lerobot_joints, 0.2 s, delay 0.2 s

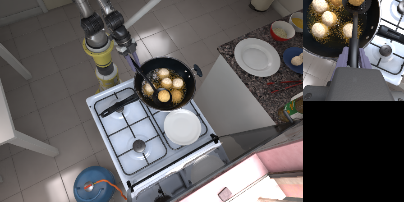R joints -33 -28 37 117 6 29 -10, 270 187 206, 35 28 -89, 63 -78 0, 22. Camera 784 139 1008, -38 11 -92, 16 99 5
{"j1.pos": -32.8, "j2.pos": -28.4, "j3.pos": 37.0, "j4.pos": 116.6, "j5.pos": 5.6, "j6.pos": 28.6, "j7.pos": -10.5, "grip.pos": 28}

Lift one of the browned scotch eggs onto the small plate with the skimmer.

{"j1.pos": -29.8, "j2.pos": -29.0, "j3.pos": 36.3, "j4.pos": 115.8, "j5.pos": 9.9, "j6.pos": 30.4, "j7.pos": -18.4, "grip.pos": 0}
